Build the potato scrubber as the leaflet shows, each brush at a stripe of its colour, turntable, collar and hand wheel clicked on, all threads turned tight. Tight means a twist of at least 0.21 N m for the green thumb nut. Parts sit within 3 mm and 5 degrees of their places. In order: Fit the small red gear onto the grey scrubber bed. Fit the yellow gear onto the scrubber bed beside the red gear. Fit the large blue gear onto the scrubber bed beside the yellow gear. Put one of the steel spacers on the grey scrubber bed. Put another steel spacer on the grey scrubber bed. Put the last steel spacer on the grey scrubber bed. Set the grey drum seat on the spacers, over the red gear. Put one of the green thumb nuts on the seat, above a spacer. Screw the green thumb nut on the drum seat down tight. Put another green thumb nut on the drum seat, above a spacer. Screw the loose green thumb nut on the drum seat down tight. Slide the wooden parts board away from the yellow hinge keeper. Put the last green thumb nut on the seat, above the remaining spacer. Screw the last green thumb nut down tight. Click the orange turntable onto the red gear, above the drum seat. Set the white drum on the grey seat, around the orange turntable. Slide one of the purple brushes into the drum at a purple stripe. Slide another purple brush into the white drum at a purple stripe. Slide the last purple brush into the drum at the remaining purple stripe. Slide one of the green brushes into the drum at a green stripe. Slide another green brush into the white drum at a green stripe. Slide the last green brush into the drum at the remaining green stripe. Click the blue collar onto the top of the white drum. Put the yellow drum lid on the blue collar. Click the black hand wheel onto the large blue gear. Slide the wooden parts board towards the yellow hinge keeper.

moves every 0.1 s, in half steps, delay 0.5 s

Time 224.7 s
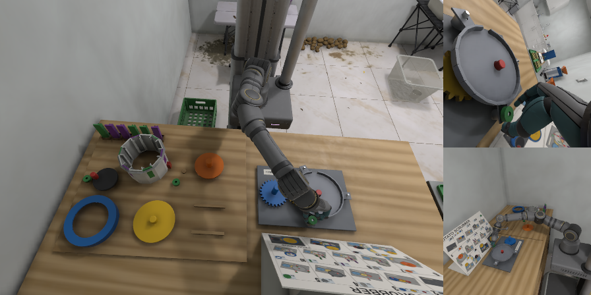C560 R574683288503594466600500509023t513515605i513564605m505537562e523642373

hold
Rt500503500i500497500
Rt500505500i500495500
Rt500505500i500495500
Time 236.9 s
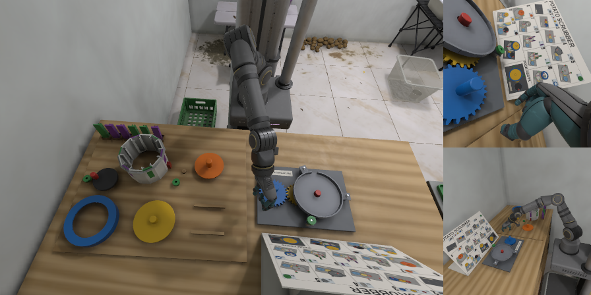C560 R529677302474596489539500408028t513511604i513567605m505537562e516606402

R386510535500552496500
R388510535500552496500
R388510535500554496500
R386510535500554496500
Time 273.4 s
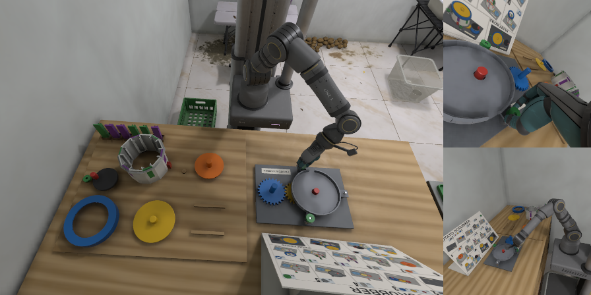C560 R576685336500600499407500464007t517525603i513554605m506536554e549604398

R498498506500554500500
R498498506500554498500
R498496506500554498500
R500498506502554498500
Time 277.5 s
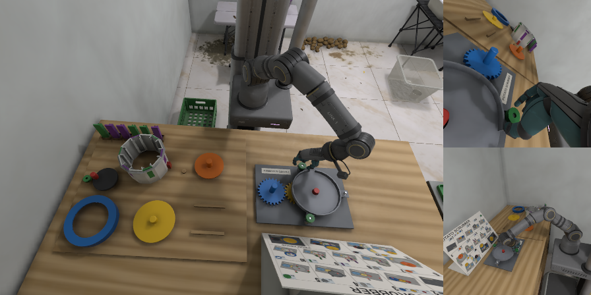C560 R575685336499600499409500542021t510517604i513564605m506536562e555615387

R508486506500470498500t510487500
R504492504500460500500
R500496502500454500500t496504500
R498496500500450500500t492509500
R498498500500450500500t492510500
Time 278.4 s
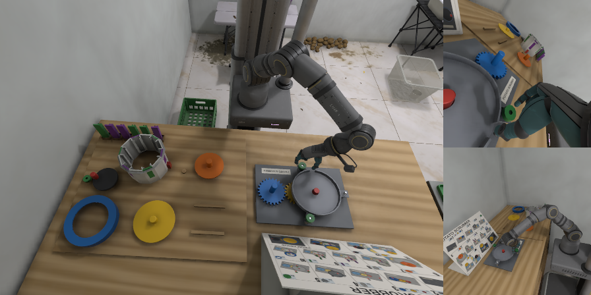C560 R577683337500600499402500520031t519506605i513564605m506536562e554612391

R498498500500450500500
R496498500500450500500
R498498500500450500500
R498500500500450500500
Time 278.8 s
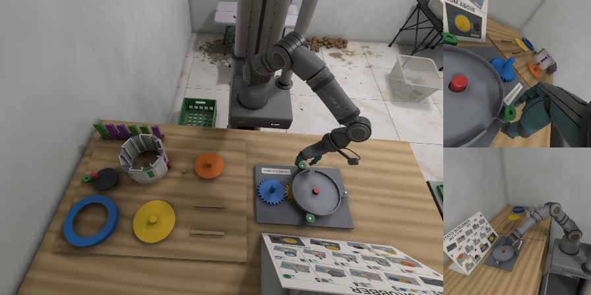C560 R577683337500600499400500494024t513514605i513564605m506536562e553608395

R498500500500450500500
R498500500500450500500
R498498500500450498500
R498498500500452500500
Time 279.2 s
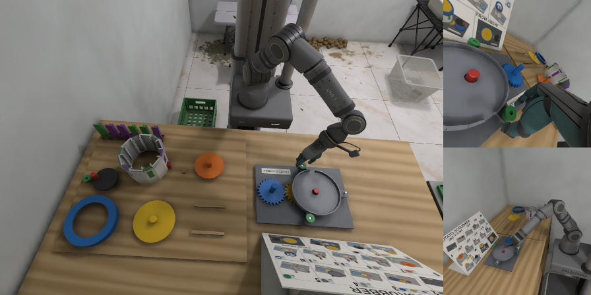C560 R577683337500600500405500468023t513514605i513564605m506536562e551604399

R498498500500458500500
hold
hold
hold
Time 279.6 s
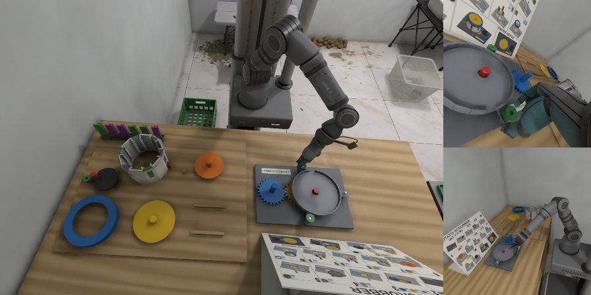C560 R577683337500600500419500441023t513514605i513564605m506536562e548600406

hold
hold
R496508496
R494516494500498500500
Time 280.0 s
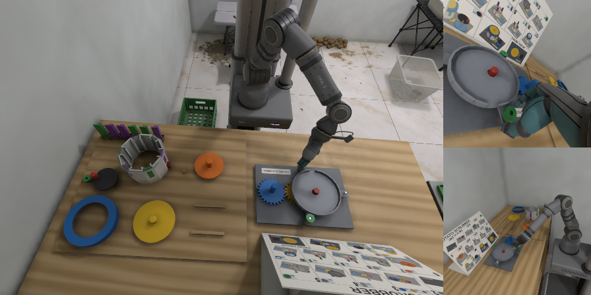C560 R577683337500600500430500428023t513514605i512564605m506536562e547598409

hold
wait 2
R498502500
hold
R498500500
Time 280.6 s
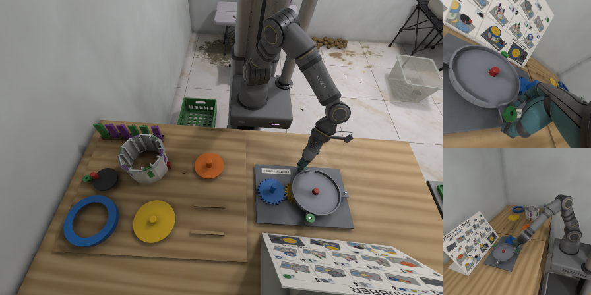C560 R576684337500600500431500428023t513514605i512564605m506536562e547598409

Rt500503500i500497500
Rt500505500i500494500
hold
Rt500505500i500494500
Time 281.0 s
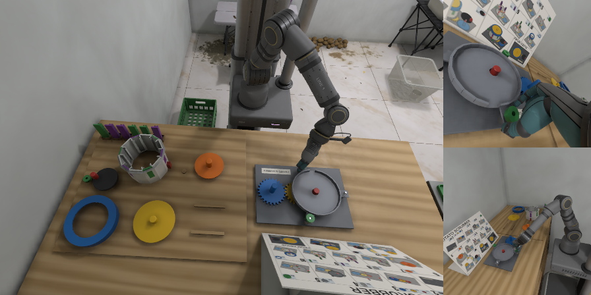C560 R576685337500600500432500427023t513514605i512564605m506536562e547599409

Rt500505500i500494500
Rt500506500i500494500
Rt500506500i500499500
Rt501519494i503481493m500500499
Rt504536483i507465481m500500498
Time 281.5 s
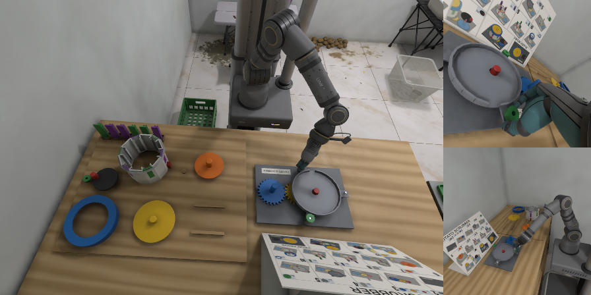C560 R576685337500600500432500427017t513518605i513559605m506536562e547598409

Rt507546469i511455467m500500497
R498500500502502500500
R498498500500516500500t508546469i511456467m500500497e498506484
R496498498500530500500t508544470i511455467
R496498496500544500500t508543471m500500497
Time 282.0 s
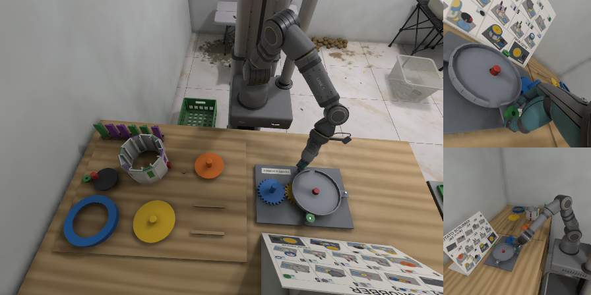C560 R576685337500600500432500427010t512523605i513555605m506536561e547598409

R496498496500550500500
R496498496500554500500
R496498498500554500500m500500497
R496498498500554500500
R494498498500554500500
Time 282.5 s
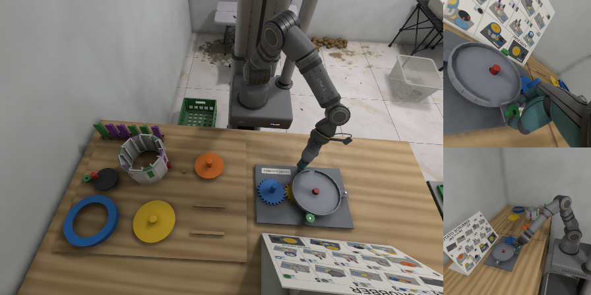C560 R576685337500600500426500433008t512526604i512557605m506536557e547600406

R494498498500554500500
R494498498500554500500m500501499
R494498498500554500500
R494498498500554500500
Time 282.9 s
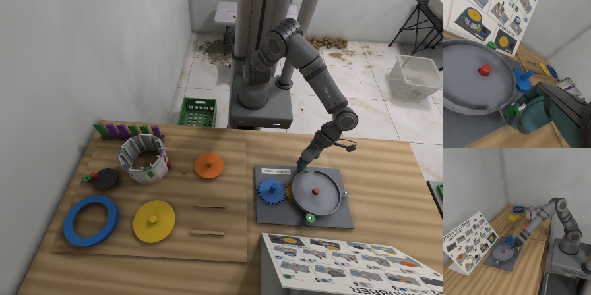C560 R576685337500600500412500452008t513526604i512557605m506536555e549602402

R496498498500554500500
R496498498500556500500
R496498498500556500500
R494498500500554500500
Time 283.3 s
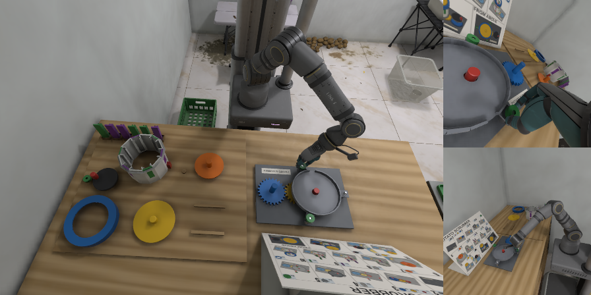C560 R576685337500600500403500478008t513526604i512557605m506537553e551606397

R494498500500554500500
R494498500500552500500
R496498500502538500500
hold
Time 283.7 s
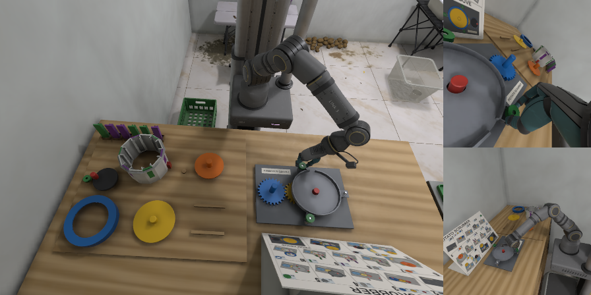C560 R576685337500600500400500505009t513526604i512557605m506537553e554610392

R496498500500510500500
hold
hold
hold
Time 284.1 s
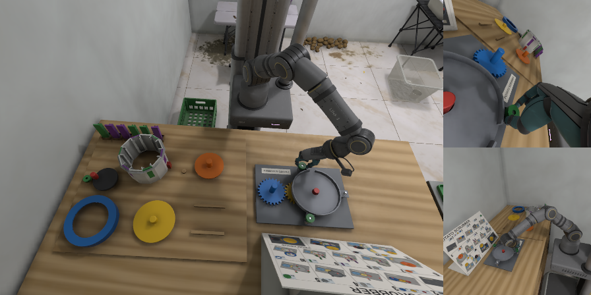C560 R576685337500600500407500536009t514526604i512557605m506537553e555615388

Rt503535482i508461479
Rt501513496i503485496
Rt500499500i500501500
R496498500i500502500
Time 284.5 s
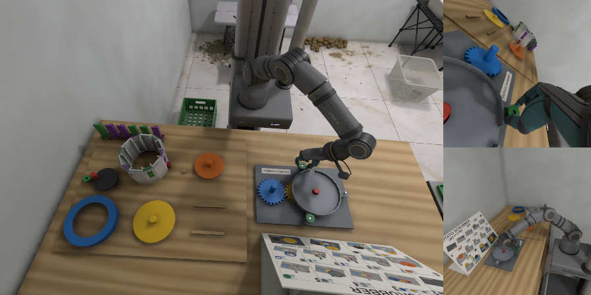C560 R576685337500600500409500542009t514526604i512557605m506537553e556615387

Rt500499500i499503500
Rt500499499i500502500
Rt500495499i500505500m500500502
Rt500490499i500507500m500499505
Rt499490500i500505500m500500506
Rt499490500i500501500
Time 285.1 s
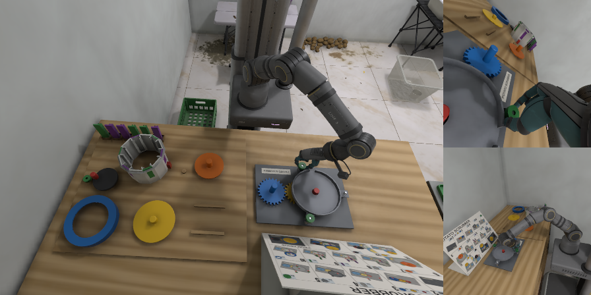C560 R576685337500600500409500542014t514522605i512559605m506537553e556615387

Rt500492501m499500505
Rt501493501
hold
Rt502497501m500500502
Rt502500500
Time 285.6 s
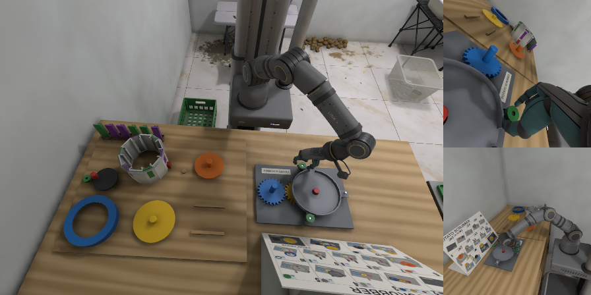C560 R576685337500600500409500542022t512516603i512565605m506537557e555615388

Rt502502500
Rt502503500
R498498500t502504500
R498490500500494498500t502505500
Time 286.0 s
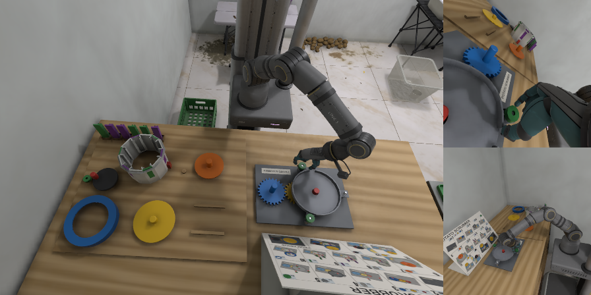C560 R576685337500600500409500542028t511510604i512564605m505536561e555615387

R498482500500484498500t502506500
R496482500500472500500t502506500e488482514
R496488502500462500500t502505500
R498496502500454500500t500501500
R500498500500450500500
R500498500500450500500t499499500
R498498500500450500500
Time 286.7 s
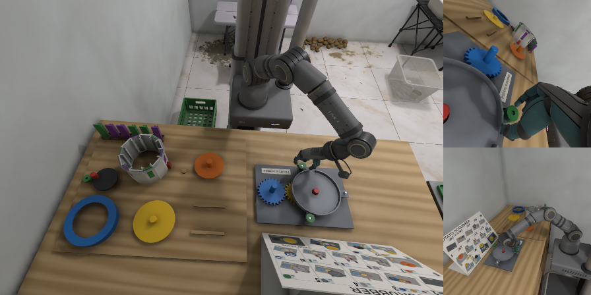C560 R576684337501600500408500538025t513513605i512564605m505537562e555614389

R498498500500450500500
R498500500500450500500
R498498500500450500500
R498498500500450500500
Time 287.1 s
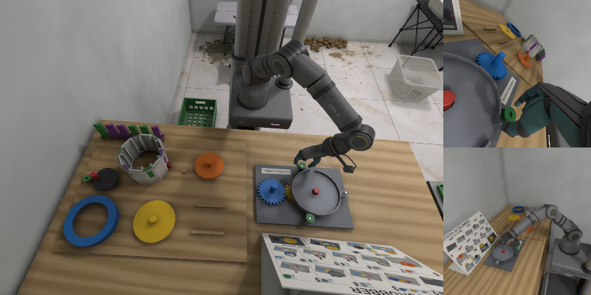C560 R576683337500600500402500519022t514516605i512564605m505537562e554611391

R498498500500448500500
R498500500500448500500
R498500500500450500500
R498500500500450500500
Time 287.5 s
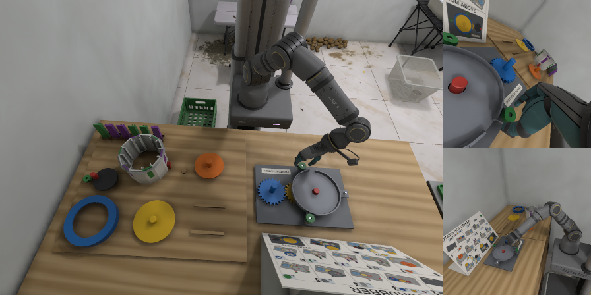C560 R576683337500600500401500490023t513515605i512564605m505537562e552606396

R498498500500450498500
R498498500500450498500
R498498500500452498500
R498498500498456500500
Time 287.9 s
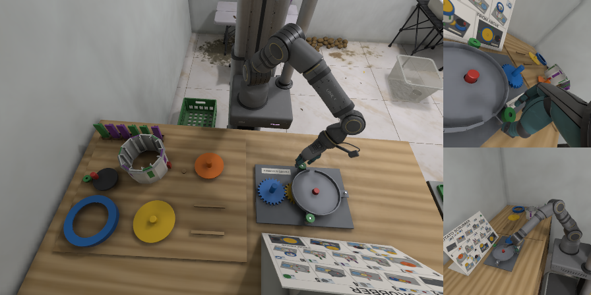C560 R576683337500600500406500466023t513515605i512564605m505537562e550604400

R498500500498468500500
hold
R498500500500492500500
hold
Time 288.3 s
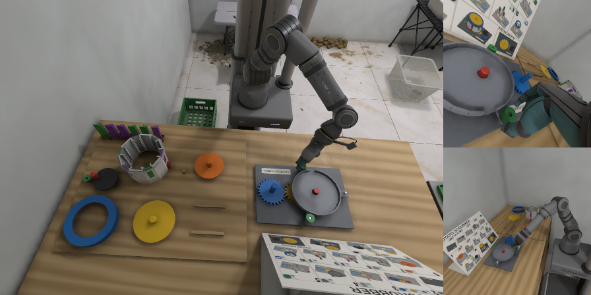C560 R576683337500600500420501440023t513515605i512564605m505537562e547599406

hold
hold
R500508498
R500514498
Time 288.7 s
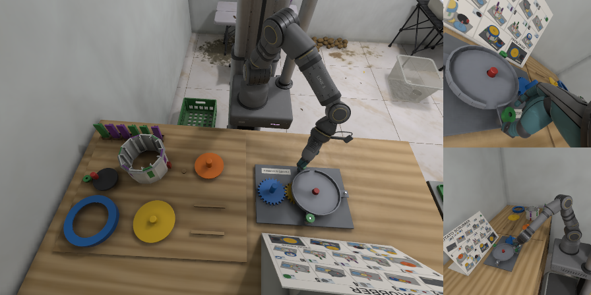C560 R576683337500600500431500428023t513515605i512564605m505537562e546598409

R500516498
hold
hold
hold
hold
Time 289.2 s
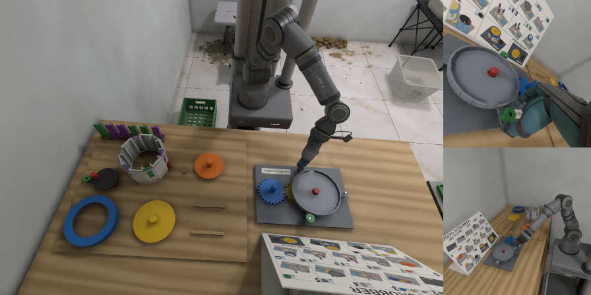C560 R576683337500600500432500427023t513515605i512564605m505537562e546598409

Rt499503500i500497500
Rt499505500i500495500
hold
Rt500505500i500495500
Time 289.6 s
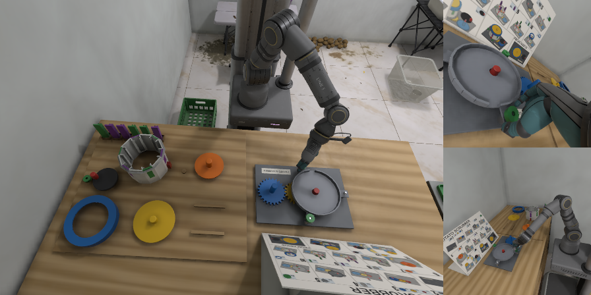C560 R576685337500600500432500427023t513515605i512564605m505537562e547598408

Rt500504500i500495500
Rt500505500i500495500
Rt500501500i500499500
Rt502519494i503481494m500500499
Rt505536482i507465482m500500497
Rt507546471i509456470
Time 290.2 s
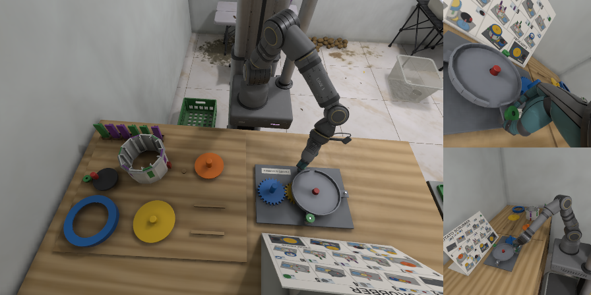C560 R576685337500600500432500427016t512520605i513559605m505537562e547598408

R496498500500502500500m500500497
R494498502502516500500t504543472i509458470m500500497
R494498502500530500500
R494498502500544500500i509457470m500500497
R494498502500550500500e510522462
R494498502502554500500
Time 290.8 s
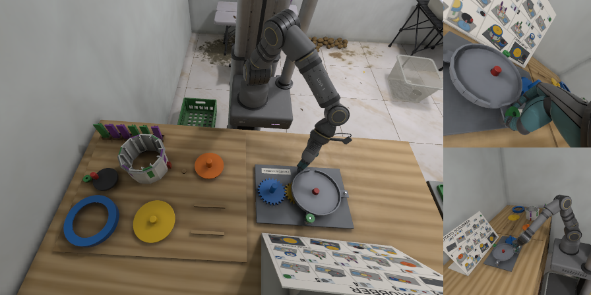C560 R577685336500600500432500427008t516526603i513555605m505537560e547599408

R494498502502554500500m500500498
R494498504502554500500
R494498504500554500500
R494498504500554500500t502541473m500501498
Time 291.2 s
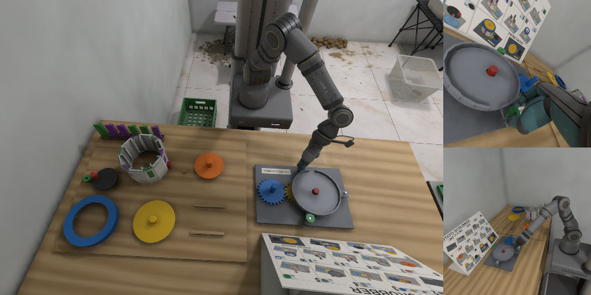C560 R577685336500600500420500440007t516526603i513555605m505537556e548600405

R496498504500554500500
R496498504500554500500
R496498504502554500500
R496498504502554500500
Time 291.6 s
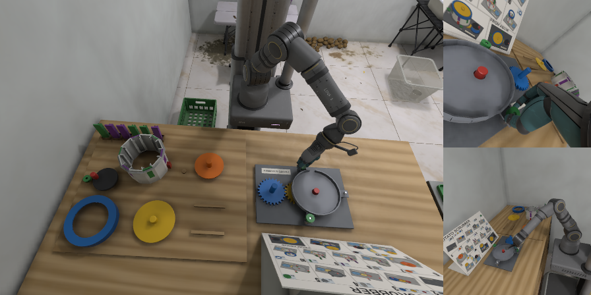C560 R576685336501600500407501464007t517526603i513555605m505537555e550604399

R496498506502554500500
R498498506500554500500
R498498506500554500500
R498498506500554500500
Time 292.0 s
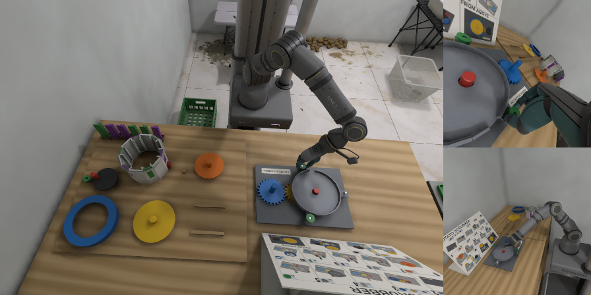C560 R576685336501600500401501488008t516526603i513555605m505538553e552607395

R498498506500552500500
R500498506502538500500t501541473i509457469
hold
hold
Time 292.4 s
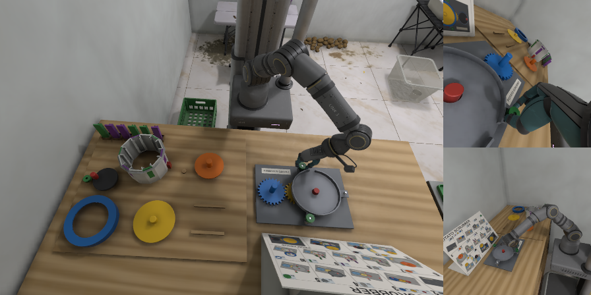C560 R576685336501600500402501519008t516526603i513555605m505538553e554612390

R500498508500504500500
hold
hold
hold
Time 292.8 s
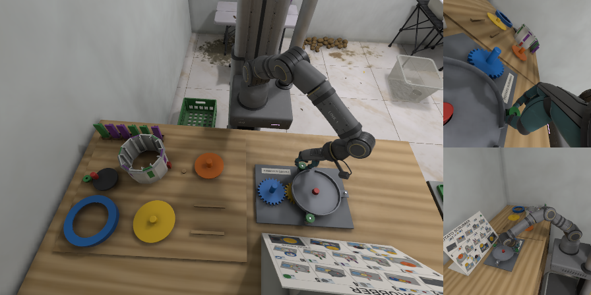C560 R576685336500600500408500540008t514526603i514555605m505538553e555615388

R498498502500500500500
hold
hold
hold
hold
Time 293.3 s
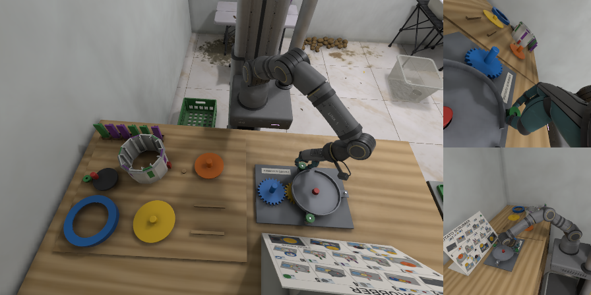C560 R576685336500600500409500542008t513526603i514555605m505538553e555615387

Rt503530486i504469484
Rt501508498i501492498
Rt500499500i500501500
Rt500499499i499502500
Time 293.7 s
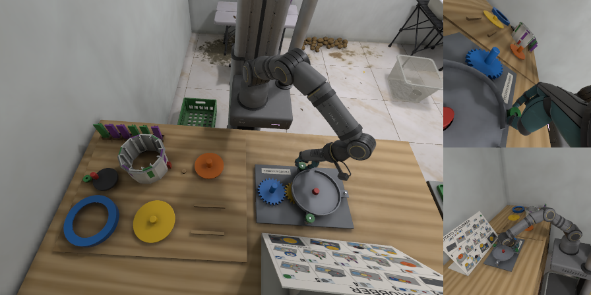C560 R576685335500600499409500542007t511527603i514555604m505538553e555616387

Rt500499499i499502500
Rt500499500i500502500
Rt500492500i499507500m500499502
Rt501489501i499510500m500500505
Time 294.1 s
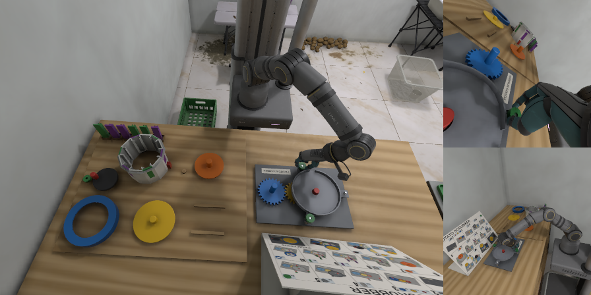C560 R576685335500600499409500542008t511525604i515555605m505538553e555616387

Rt501488501m500500505
Rt502489501i499503500m500500505
Rt503490501i500498500m500500505
Rt504491501m500499504
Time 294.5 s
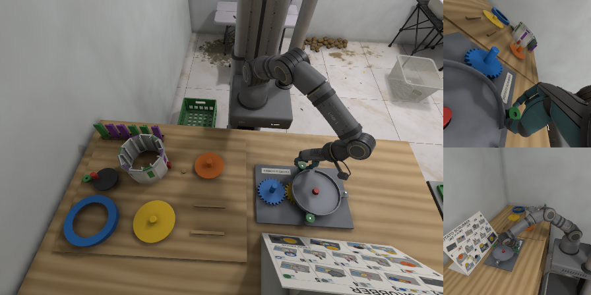C560 R576685336500600499409500542013t512523603i514558605m505538553e555615387

Rt504491501
Rt505491501i500499500
Rm500500501
Rt506491501
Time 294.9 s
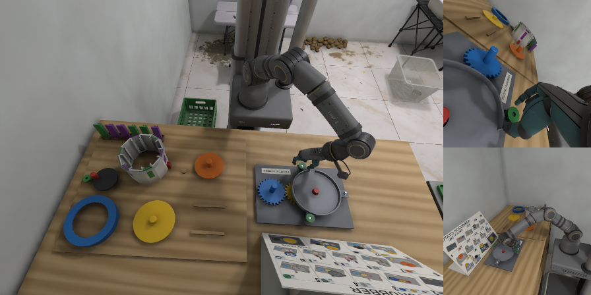C560 R576685336500600500409500542023t510517604i513567605m505537559e555615387

hold
R502498496500498500500t507491501
R504492500500492500500
R506486502500482500500
R504486502500470500500t507490500
R502490502500460500500
R500496502500454500500t498503499
R498496502500452500500t496507499
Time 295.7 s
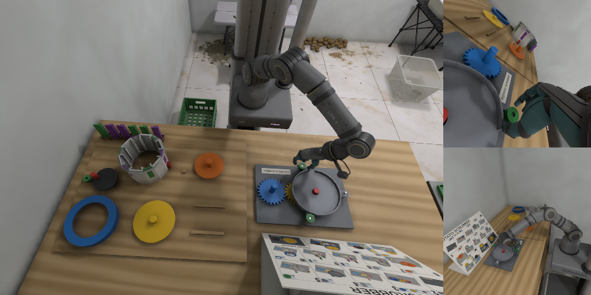C560 R576685337500600500409500541022t511515605i513564605m505536563e555615388

R498498500500450500500t495508500
R498498500500450500500
R498498500500450500500
R498500500500450500500
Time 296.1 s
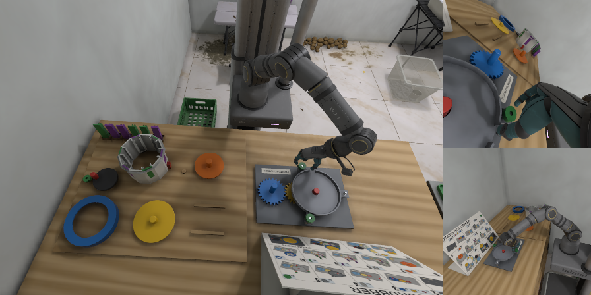C560 R576683337500600500405500530031t518507605i513564605m505536563e555613390

R498500500500450500500
R498500500500450500500
R498498500500450500500
R498498500500450500500
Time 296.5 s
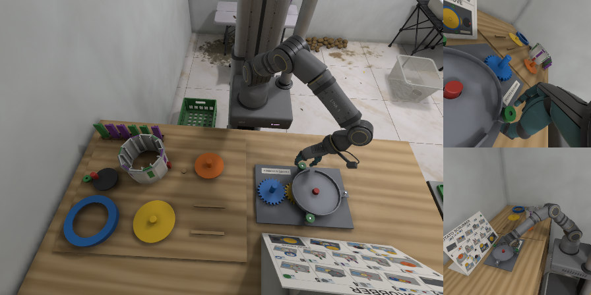C560 R576683337500600500400500505024t513513605i513564605m505536563e554609394

R498498500500450500500
R498498500500450500500
R498500500500450500500
R498500500500450500500
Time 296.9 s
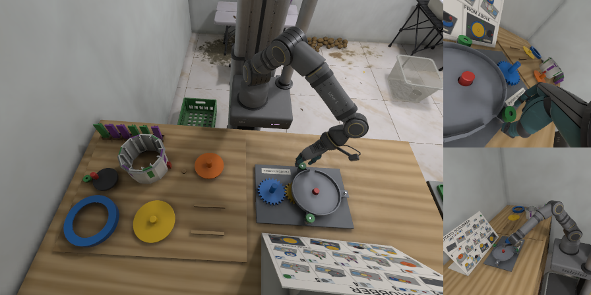C560 R576683337500600500403500475023t513515605i513564605m505536563e552604399

R498500500500452498500
R500498500500458498500
R498498500500470500500
hold
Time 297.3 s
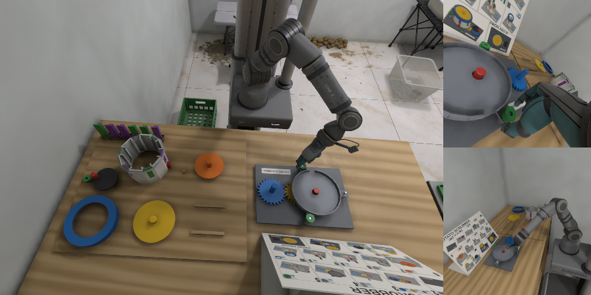C560 R576683337500600500412500453023t513515605i513564605m505536563e550602403

hold
hold
hold
R498508498500500498500
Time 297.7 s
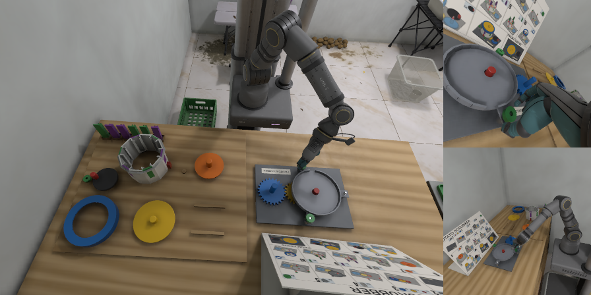C560 R576683337500600500428500431023t513515605i513564605m505536563e547598409

R496514496
R496516496
hold
hold
hold
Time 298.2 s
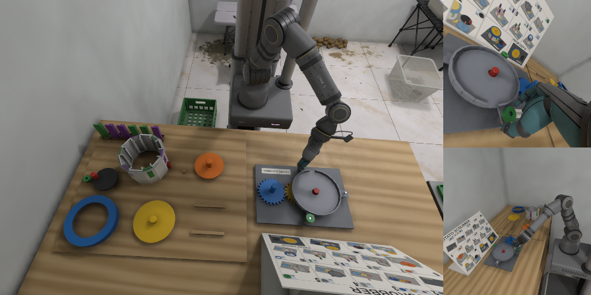C560 R576683337499600500432500427023t513515605i513564605m505536563e547598410

hold
Rt500502500i500498501
Rt500504500i500496501
Rt500504500i500496500
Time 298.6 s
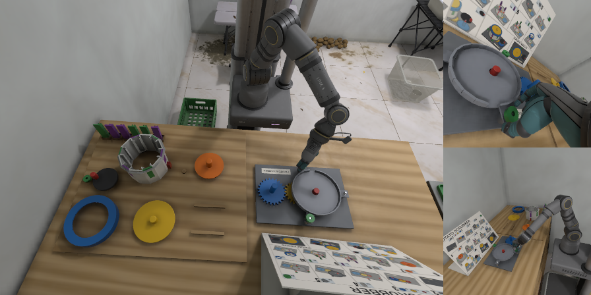C560 R576685337500600500432500427023t513515605i513564605m505536563e547598409

Rt500505500i500494500
Rt500505500i500494500
Rt500505500
Rt500505500i500494500
Rt500501499i500497499
Rt502520493i503479492m500500498
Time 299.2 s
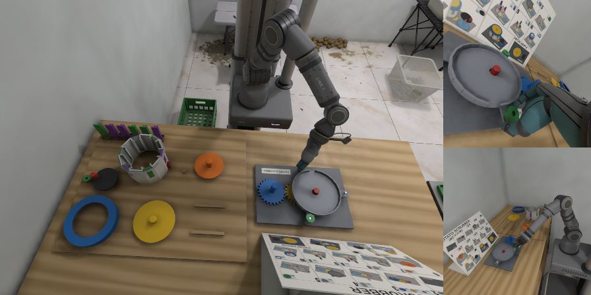C560 R576685337500600500432500427018t513518605i513561606m505536563e547598409

Rt504537482i507463480m500500497
R498498500502502500500t507546470i510456467
R498498500500516500500t507545471i510457468m500500497
R498498500500530500500t507545471i510456468m500500497e502512474
R498498500500544500500
